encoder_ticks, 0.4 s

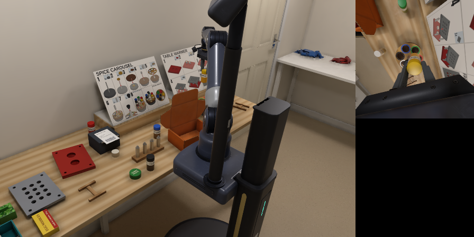R joints 46 47 45 0 88 50, 461 -420 281, -1 0 -100, 99 -10 -1, 36. Torso joints 583. Base. Camera -522 916 902, 57 -65 -50, -73 -68 5
2574,2584,2562,2045,3048,2613,36,583,0,0,2048

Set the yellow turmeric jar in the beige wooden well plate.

2660,2672,2457,2043,3063,2527,25,583,0,0,2048
